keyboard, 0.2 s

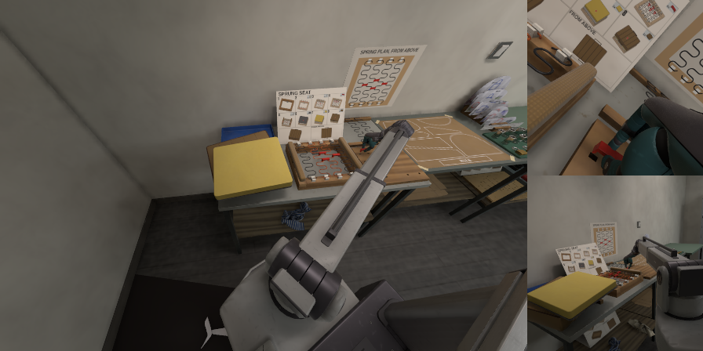R 565 653 750, -1 100 0, -13 0 99, 0, tips 16 38 121, 17 60 122, 7 32 70, -8 28 64, -17 31 57. Base. Camera 1509, 0 76 65, 100 0 0

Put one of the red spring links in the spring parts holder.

> d1 f12
